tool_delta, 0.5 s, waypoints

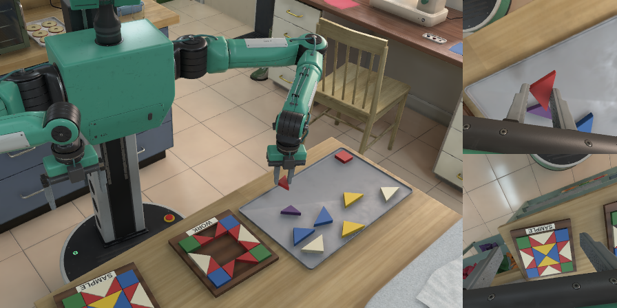R -334 811 856, 0 100 0, 86 0 50, 110. L 195 997 1145, -1 100 0, 100 1 10, 30. Base. Camera 1853, 2 62 79, 100 -4 0

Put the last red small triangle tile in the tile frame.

R500499500 L431415498499500566494
